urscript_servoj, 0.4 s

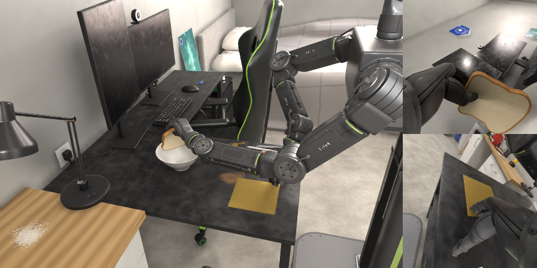R joints 69 21 -125 121 15 -54 77, 287 27 18, -7 -5 -100, 57 82 -8, 81, tips 13 -10 103, 18 89 104, 3 90 105, -11 90 102, -24 88 86. L joints 33 -2 -12 56 120 -24 -129, 714 25 172, 82 -34 -45, -28 44 -85, 9, tips 12 -27 104, 18 -49 105, 3 -49 105, -11 -44 102, -23 -46 92. Torso joints 739. Camera 248 959 772, 30 -80 -52, -95 -31 -7
servoj([1.2110, 0.3692, -2.1757, 2.1054, 0.2603, -0.9350, 1.3460]) # right
rq_move(0) # right
set_thumb([0.013, -0.010, 0.103]) # right
set_index([0.018, 0.089, 0.104]) # right
set_middle([0.003, 0.090, 0.105]) # right
set_ring([-0.011, 0.090, 0.102]) # right
set_little([-0.024, 0.088, 0.086]) # right
servoj([0.5779, -0.0358, -0.2115, 0.9808, 2.0881, -0.4170, -2.2458]) # left
rq_move(228) # left
set_thumb([0.012, -0.027, 0.104]) # left
set_index([0.018, -0.049, 0.105]) # left
set_middle([0.003, -0.049, 0.105]) # left
set_ring([-0.011, -0.044, 0.102]) # left
set_little([-0.023, -0.046, 0.092]) # left
set_torso([0.739])

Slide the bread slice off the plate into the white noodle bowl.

servoj([1.2157, 0.3568, -2.1816, 2.0883, 0.2961, -0.9247, 1.3364]) # right
set_middle([0.004, 0.090, 0.106]) # right
servoj([0.6215, -0.0632, -0.1890, 0.7548, 2.2943, -0.5001, -2.5198]) # left
rq_move(230) # left
set_thumb([0.012, -0.028, 0.104]) # left
set_middle([0.003, -0.050, 0.105]) # left
set_ring([-0.010, -0.044, 0.102]) # left
set_torso([0.738])
